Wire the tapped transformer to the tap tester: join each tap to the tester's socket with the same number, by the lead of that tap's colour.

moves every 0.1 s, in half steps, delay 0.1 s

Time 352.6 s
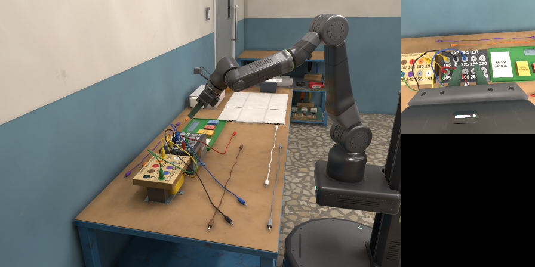C522 R487607561440578516522497597029e609531553

R489498590524470467500
R489508590526466465500
R491516590526466465500
R491518590528466464500
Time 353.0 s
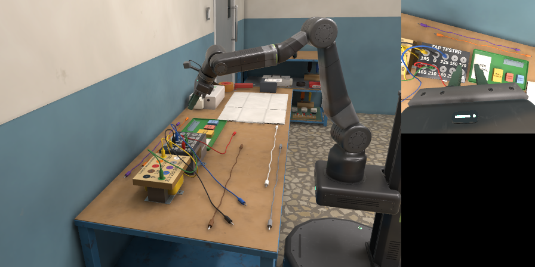C522 R485606579456588519498478598029e600534557

R491520588528466464500
R491522588528464464500
R493522590528464464500
R493522590528466464500
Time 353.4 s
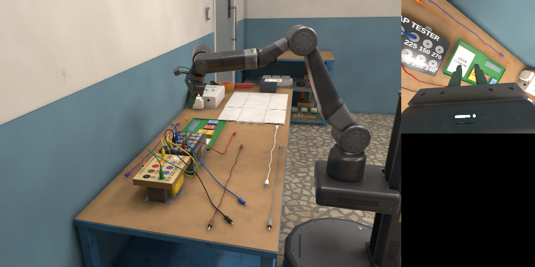C522 R483610599474593527465465587029e587542562

R491524588528466464500
R489526588528466464500
R491528588528466464500
R491528588528464464500
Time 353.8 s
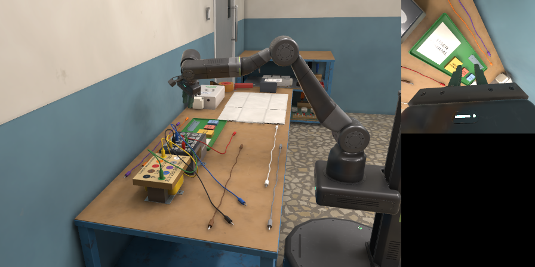C522 R481615615489591539438463569029e573552568

R491526588528464464500
R489528586528466464500
R488530584528466464500
R488532584526466465500
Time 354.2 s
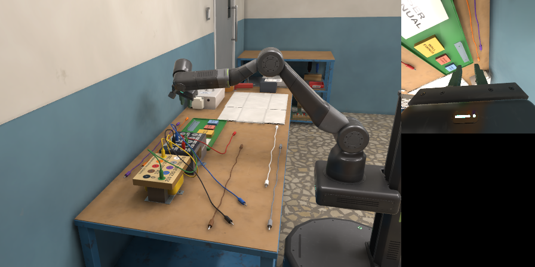C522 R478622637501582558412474539029e563563574

R488534584526468467500
R489538586525470471500
R488544584517476478500
R488550584510484487500
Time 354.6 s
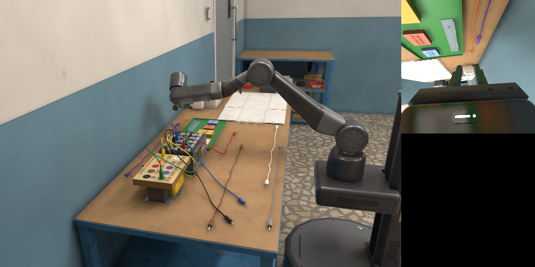C522 R475630655505568573401493513029e556574581

R489552574507492493500
R493548559
R497534539
R501520520
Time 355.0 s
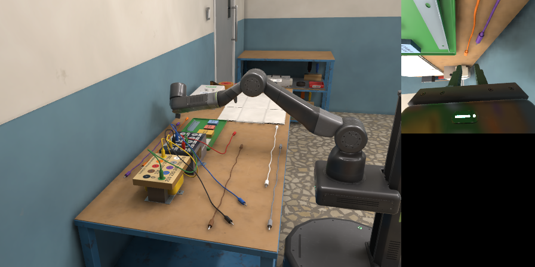C522 R473641672504564577400500506029e551586590

R501508508
hold
hold
hold
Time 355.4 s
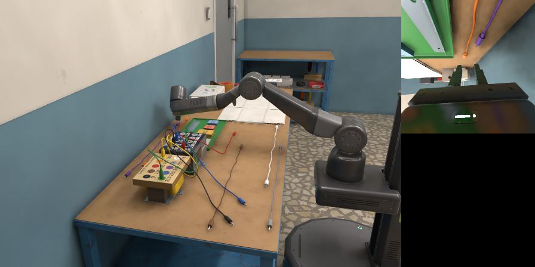C522 R472644675504564577400500506029e551589591

hold
hold
R501498496
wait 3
R503504512500504500500
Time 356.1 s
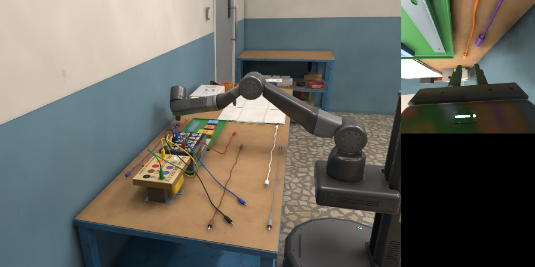C522 R472644674504564577400500506029e551588591

R507512525500506500500
R511526541500508500500
R512534547500508500500
R511542539500506500500
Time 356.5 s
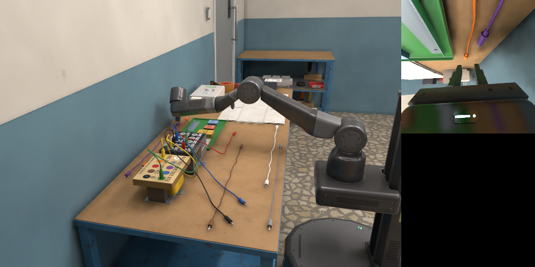C522 R474648681508564576401500510029e549594594

R507540523500504500500
R505530511
R503520506
R502508500
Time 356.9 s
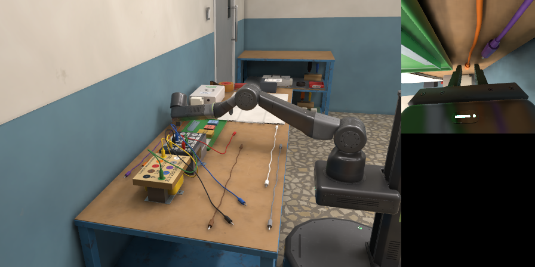C522 R475656686510564576401500513029e548602598

hold
hold
R502502498500500500471
hold
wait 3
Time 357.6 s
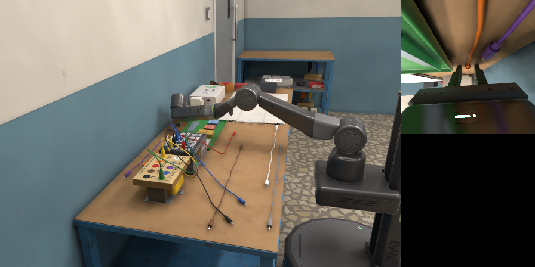C522 R475657686510564576401500513021e548603598

R502502500498500500500
hold
hold
R507486495
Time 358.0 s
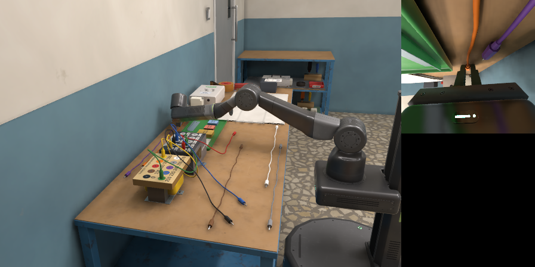C522 R475657686510564576401500513011e548603598

R513466490498502502500
R521432477495506509500
R528412464490512515500
R530404450485522524500
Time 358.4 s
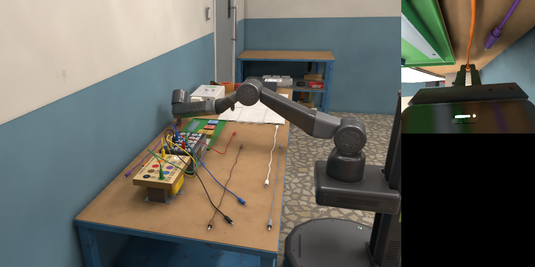C522 R477650684510566575401498515011e550594597

R529410438480530531500
R525416424476532535500
R522420415474532537500
R517426409472534538500
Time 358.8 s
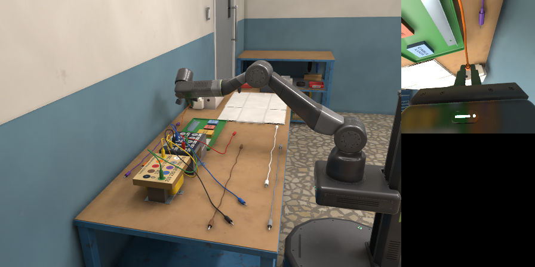C522 R482633673508575565407482532011e559574591

R514432403472534538500
R511440398474534535500
R509444396474534537500
R507450392474534537500
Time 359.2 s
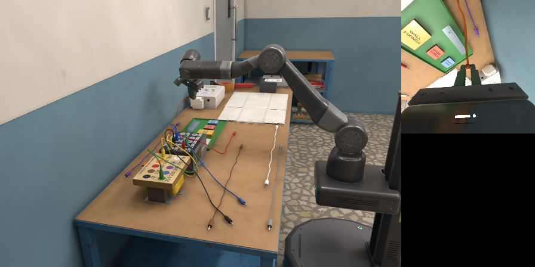C522 R486616650497588547429466561011e569558582

R506454390474534537500
R504460387474534537500
R502464385474534537500
R500470385474534537500
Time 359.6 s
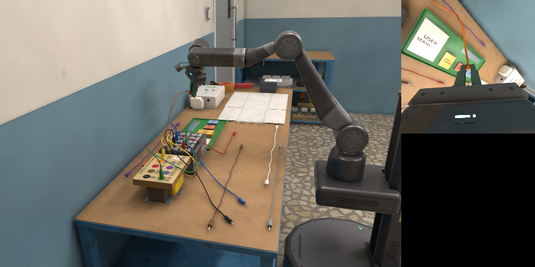C522 R487606626481593532458463583011e583545573

R498474385474532537500
R497480383475532539500
R497486383475534539500
R497494383474534537500
